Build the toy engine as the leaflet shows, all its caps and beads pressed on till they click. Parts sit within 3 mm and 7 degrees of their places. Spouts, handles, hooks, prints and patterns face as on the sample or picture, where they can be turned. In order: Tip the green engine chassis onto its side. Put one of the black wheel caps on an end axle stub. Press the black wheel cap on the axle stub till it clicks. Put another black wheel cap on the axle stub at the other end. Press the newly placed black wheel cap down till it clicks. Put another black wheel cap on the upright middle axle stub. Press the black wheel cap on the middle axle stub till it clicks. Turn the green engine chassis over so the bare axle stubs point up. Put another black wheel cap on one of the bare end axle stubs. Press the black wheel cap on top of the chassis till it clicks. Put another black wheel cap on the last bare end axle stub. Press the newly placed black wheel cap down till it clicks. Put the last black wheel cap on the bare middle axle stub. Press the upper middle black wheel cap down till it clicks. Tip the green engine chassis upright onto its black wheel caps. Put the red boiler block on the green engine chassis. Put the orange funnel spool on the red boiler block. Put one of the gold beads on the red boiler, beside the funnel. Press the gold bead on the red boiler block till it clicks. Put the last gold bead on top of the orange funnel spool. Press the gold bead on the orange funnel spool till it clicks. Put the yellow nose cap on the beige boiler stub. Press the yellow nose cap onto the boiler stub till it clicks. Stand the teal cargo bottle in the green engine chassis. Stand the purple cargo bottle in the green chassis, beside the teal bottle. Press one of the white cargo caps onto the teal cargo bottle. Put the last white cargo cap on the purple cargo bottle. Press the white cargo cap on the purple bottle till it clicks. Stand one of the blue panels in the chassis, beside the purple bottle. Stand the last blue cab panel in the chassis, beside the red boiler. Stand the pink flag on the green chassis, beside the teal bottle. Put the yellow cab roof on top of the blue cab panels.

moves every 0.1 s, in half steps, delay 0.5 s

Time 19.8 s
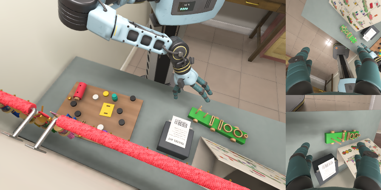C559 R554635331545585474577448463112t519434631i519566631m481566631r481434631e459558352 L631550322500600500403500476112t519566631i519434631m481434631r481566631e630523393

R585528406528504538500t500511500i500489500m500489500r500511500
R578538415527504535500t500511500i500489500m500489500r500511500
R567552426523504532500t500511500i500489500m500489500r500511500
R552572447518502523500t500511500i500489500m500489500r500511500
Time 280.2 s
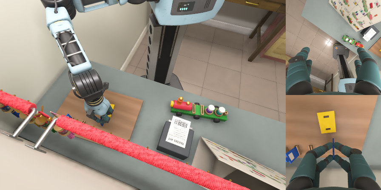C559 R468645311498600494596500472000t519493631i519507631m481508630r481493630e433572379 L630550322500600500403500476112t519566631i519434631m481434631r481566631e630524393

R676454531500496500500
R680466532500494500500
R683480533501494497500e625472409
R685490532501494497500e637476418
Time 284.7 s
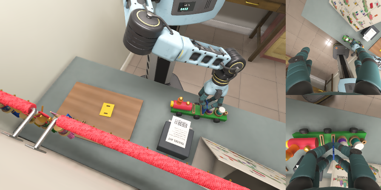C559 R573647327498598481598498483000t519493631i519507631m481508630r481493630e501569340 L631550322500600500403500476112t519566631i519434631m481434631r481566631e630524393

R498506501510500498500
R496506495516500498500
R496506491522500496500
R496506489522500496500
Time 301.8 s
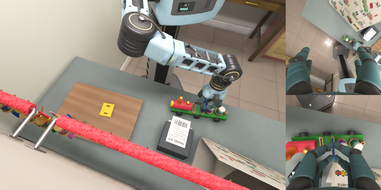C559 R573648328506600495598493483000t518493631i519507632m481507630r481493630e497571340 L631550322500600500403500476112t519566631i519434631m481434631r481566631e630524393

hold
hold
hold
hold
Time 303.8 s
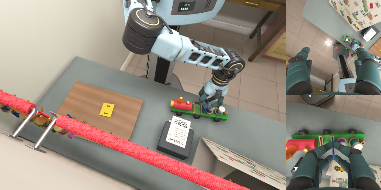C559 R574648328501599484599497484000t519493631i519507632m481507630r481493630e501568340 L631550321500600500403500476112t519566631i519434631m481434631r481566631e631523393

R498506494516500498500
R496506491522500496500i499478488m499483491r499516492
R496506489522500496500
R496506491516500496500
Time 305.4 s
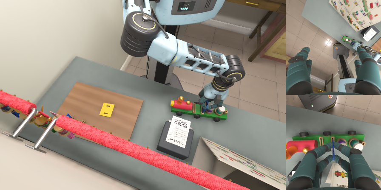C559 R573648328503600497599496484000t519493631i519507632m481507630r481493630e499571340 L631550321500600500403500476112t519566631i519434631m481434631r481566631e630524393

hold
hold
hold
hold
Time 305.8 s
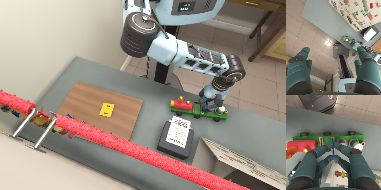C559 R573648328503600497599496484000t519493631i519507632m481507630r481493630e499571340 L631550322500600500403500476112t519566631i519434631m481434631r481566631e630523393

hold
R497500503500498500500
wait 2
R499502503
R499504503
R498506501
R498508501
R498508501
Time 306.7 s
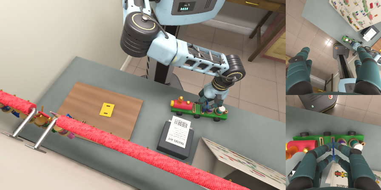C559 R573648328503600497599496484000t519493631i519507632m481507630r481493630e499571340 L631550322500600500403500476112t519566631i519434631m481434631r481566631e630523393

hold
hold
hold
R499506503t501516492i499475485m499480488r499520489
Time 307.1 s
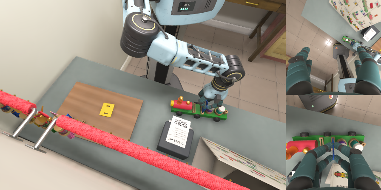C559 R573648328503600497599496484000t519493631i519507632m481507630r481493630e499571340 L631550322500600500403500476112t519566631i519434631m481434631r481566631e630523393

R499510503t501522487i499467477m499472481r499528482
R499512503i499466476m499471480r499529481
R499514503t500522487i499465475m499471480r499529481
R499514503i499465475m499471480r499529481
R499516503
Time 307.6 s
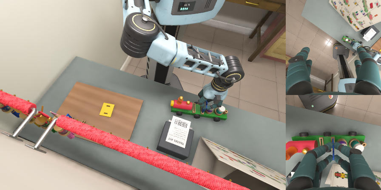C559 R573649328503600497599496484000t519493631i519507632m481507630r481493630e499571340 L631550322500600500403500476112t519566631i519434631m481434631r481566631e630523393

hold
hold
hold
R499506503t500511495i500481490m500484492r500516492
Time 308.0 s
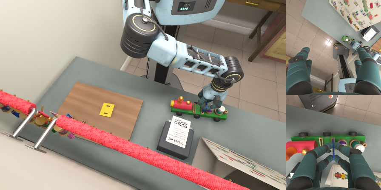C559 R573650328503600497599496484000t519494631i519507631m481507630r481493630e499572340 L631550322500600500403500476112t519566631i519434631m481434631r481566631e630523393

R499500503t500500501i500500501m500500501r500500501
R499498503t500498500i500502500m500502500r500498500
Rt500496500i500504500m500504500r500496500
R499498503t500494499i500506499m500506499r500494499
R499492503t500494499i500506499m500507500r500493500
R499470503t500496500i500504499m500503501r500497501
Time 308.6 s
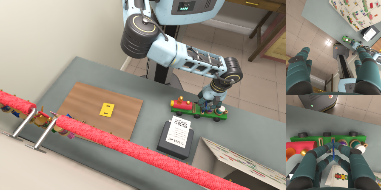C559 R573650328503600497599496484000t519493631i519508632m481508630r481493630e499572340 L631550322500600500403500476112t519566631i519434631m481434631r481566631e630524393

R494446502t500497501i500503500m500503501r500497501e494468500
R477424501500502500500t500498501
R449414501499502503500i500501500
R408428500499504503500
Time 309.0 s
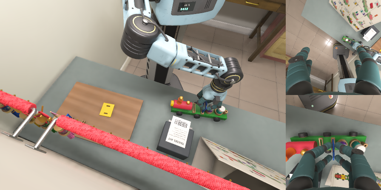C559 R573650328503600498599496484010t519487631i519513632m481513630r481487630e499572340 L631550321500600500403500476112t519566631i519434631m481434631r481566631e630523393

R370448498497504503500
R344470497497504503500e359478530
R331480498497504503500
R329488497497506503500
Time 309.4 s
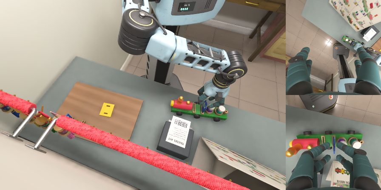C559 R571640328503600497599496484015t519484631i519516631m481516631r481485631e495566340 L631550322500600500403500476112t519566631i519434631m481434631r481566631e630524393

R328490499497506503500
R328494499
R328496499498504505500e367516600
R328498499498504505500
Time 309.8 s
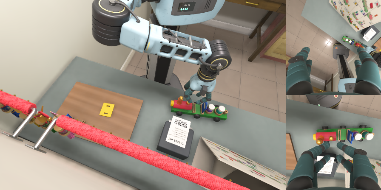C559 R549634327502600495598497482016t519484631i519516631m481516631r481484631e474562344 L631550322500600500403500476112t519566631i519434631m481434631r481566631e630524393

R328502499498506505500
R328506499498506505500
R329510497497506503500
R328514499497504503500
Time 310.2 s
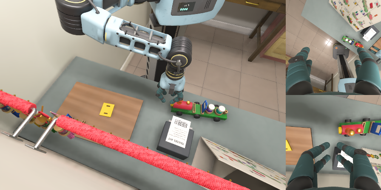C559 R522632326502600493598497480016t519484631i519516631m481516631r481484631e451564357 L631550322500600500403500476112t519566631i519434631m481434631r481566631e630524393

R328516499495504504500
R328520499496504506500
R328522499496506506500
R328524499e486526585
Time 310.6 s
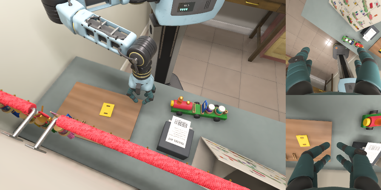C559 R495633325500600491597498477016t519484631i519516631m481516631r481484631e435570376 L631550322500600500403500476112t519566631i519434631m481434631r481566631e630524393

R328524499498506505500e492526572
R328526495498504505500
R332526489496504506500
R349526465495504504500
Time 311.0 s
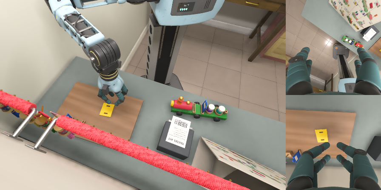C559 R469636324499599489597498475016t519484631i519516631m481516631r481484631e428576395 L630550322500600500403500476112t519566631i519434631m481434631r481566631e630524392

R368522445
R403516433
R436510437
R465506456
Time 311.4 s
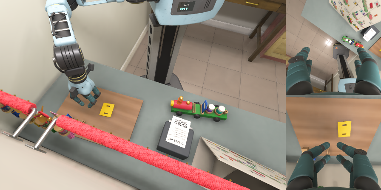C559 R442640323498599488596499473016t519484631i519516631m481516631r481484631e427579404 L630550322500600500403500476112t519566631i519434631m481434631r481566631e630524393

hold
hold
hold
R500498500
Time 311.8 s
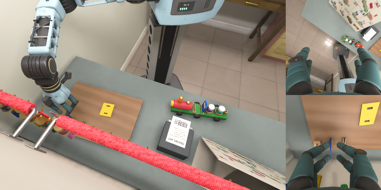C559 R425643314498599487596499472016t519484631i519516631m481516631r481484631e428576397 L630550321500600500403500476112t519566631i519434631m481434631r481566631e630524393

hold
hold
hold
hold
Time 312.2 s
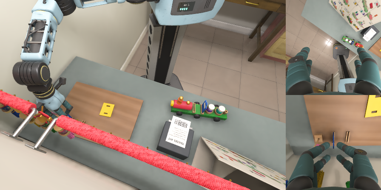C559 R423643311497599487596499471016t519484631i519516631m481516631r481484631e428576394 L631550322500600500403500476112t519566631i519434631m481434631r481566631e630524393

R502498506
R504498505
hold
hold
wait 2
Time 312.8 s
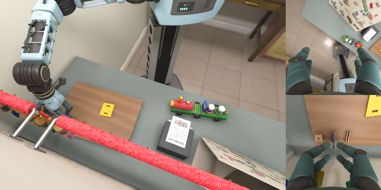C559 R423643310496599486596500471016t519484631i519516631m481516631r481484631e428576394 L630550322500600500403500476112t519566631i519434631m481434631r481566631e630524393

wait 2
R502512506
R503528507501500502500
R503542507
R502548506
R501544504
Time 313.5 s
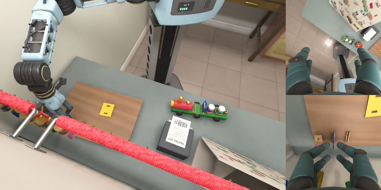C559 R423643311496599486596500471016t519484631i519516631m481516631r481484631e428576394 L630550321500600500403500476112t519566631i519434631m481434631r481566631e630524393

R501536504t500506500i500495500m500496500r500505500
R501522504
R501512504t500506499i500495500m500495500r500505500
Rt500506499i500495500m500495500r500505500
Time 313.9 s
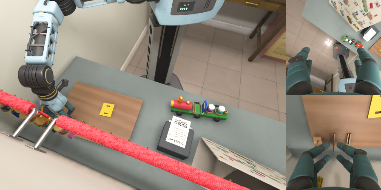C559 R423649311496599487596501471016t519484631i519516631m481516631r481484631e428576393 L630550322500600500403500476112t519566631i519434631m481434631r481566631e630524393

R501502502t500506500i500495500m500495500r500505500
Ri500495500m500495500r500505500
Rt500499500i500500499m500498500r500505500
Rt500504497i500491496m500493497r500507497
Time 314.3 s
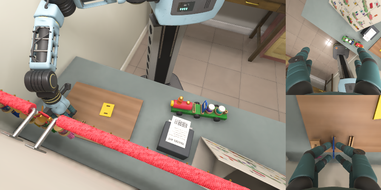C559 R423654312496599487596501471006t519490631i519512631m481512631r481489631e429575392 L630550321500600500403500476112t519566631i519434631m481434631r481566631e630524393

Rt500509495i500484492m500486493r500514493
Rt500513493i500479489m500481489r500518489
Ri500481490m500482490
R503496503
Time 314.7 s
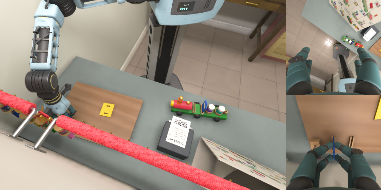C559 R423654312496599487596501471001t519493632i519510632m481509632r481492632e429575392 L631550322500600500403500476112t519566631i519434631m481434631r481566631e630524393

R510478504
R524458506m500483491
R564446509
R605444514500498500500e498504516
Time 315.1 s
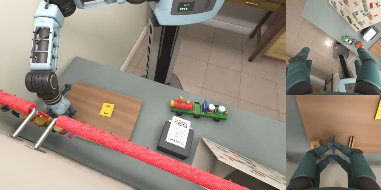C559 R423654311496599487596501471000t519494630i519508631m481508630r481493631e429575392 L630550321500600500403500476112t519566631i519434631m481434631r481566631e630524393

R637446519500496500500e499506509
R653446523
R660448525500496500500
R664448523501494497500
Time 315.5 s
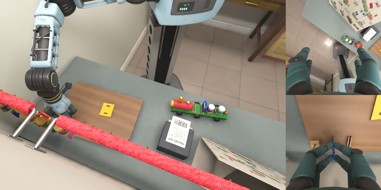C559 R426650312496599487596500471000t519494630i519508631m481508630r481493630e428575394 L630550321500600500403500476112t519566631i519434631m481434631r481566631e630524393

R667450524501494497500
R667452524
R667454526502496499500
R669458525502494499500
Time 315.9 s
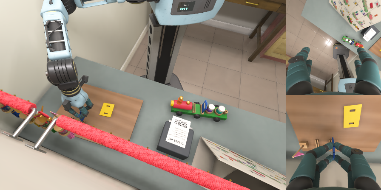C559 R449642315495599486596501473000t519494630i519508631m481508630r481493630e428576394 L631550322500600500403500476112t519566631i519434631m481434631r481566631e630524393

R669462525e549456401
R672466527501494497500
R672468527
R672472527499494498500
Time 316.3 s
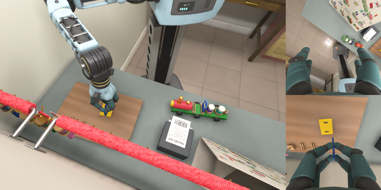C559 R474634318496599486597501475000t519494630i519508631m481508630r481493630e430573386 L630550321500600500403500476112t519566631i519434631m481434631r481566631e630524393

R672476527
R672480527501494497500e624456399
R674482528501494497500
R674484528
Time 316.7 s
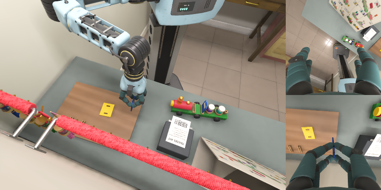C559 R501628321496599487598501478000t519494630i519508631m481508630r481493630e439566370 L630550321500600500403500476112t519566631i519434631m481434631r481566631e630524393

R674486528501496497500
R672494527501494497500
R652524526e643504459
R625558522e624522470
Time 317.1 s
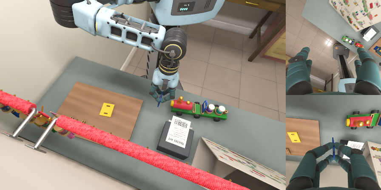C559 R527625324496599486598501481000t519494630i519508631m481508630r481493630e457559353 L631550321500600500403500476112t519566631i519434631m481434631r481566631e630524393

R583594514e591540479
R547614509e559552485
R519608505
R506590504
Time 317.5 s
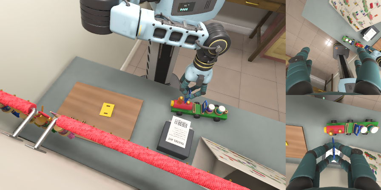C559 R553624328496599487599502483000t519494630i519508631m481508630r481493630e480557344 L631550322500600500403500476112t519566631i519434631m481434631r481566631e630524393

R501558504
hold
hold
hold
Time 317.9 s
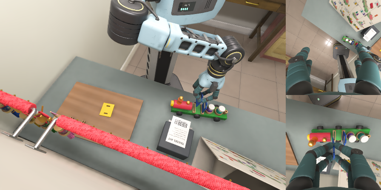C559 R564640329497599487599501484000t519494630i519508631m481508630r481493630e492563341 L631550322500600500403500476112t519566631i519434631m481434631r481566631e630524393

R498500501
hold
Rt500511495m500482490r500517491
hold
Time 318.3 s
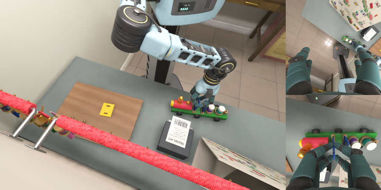C559 R564647329497599487599501484000t519494630i519508631m481508630r481493630e493567340 L631550322500600500403500476112t519566631i519434631m481434631r481566631e630523393

hold
R496500501
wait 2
R498498501
hold
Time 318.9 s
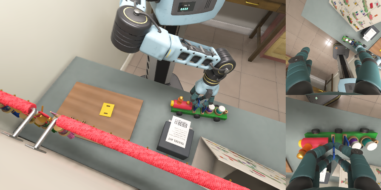C559 R564647329497599487599500484000t519494630i519508631m481508630r481493630e493567340 L631550322500600500403500476112t519566631i519434631m481434631r481566631e630524393

hold
hold
hold
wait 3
R500500504501500497500
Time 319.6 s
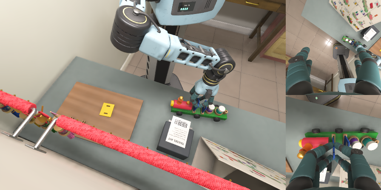C559 R564647329497599487599500484000t519494630i519508631m481508630r481493630e493567340 L631550322500600500403500476112t519566631i519434631m481434631r481566631e630524393

R500502504502500493500
R500504504501500491500
R498504505503500490500
hold
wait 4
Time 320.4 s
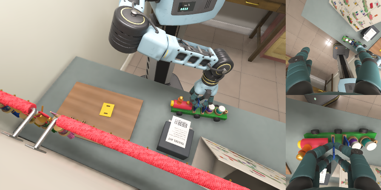C559 R564648330501599488599497484000t519494630i519508631m481508630r481493630e491567340 L631550322500600500403500476112t519566631i519434631m481434631r481566631e630524393

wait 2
R499500503499498498500
R499500503499496496500
hold
R499500503499496498500
R499502503
R499504503
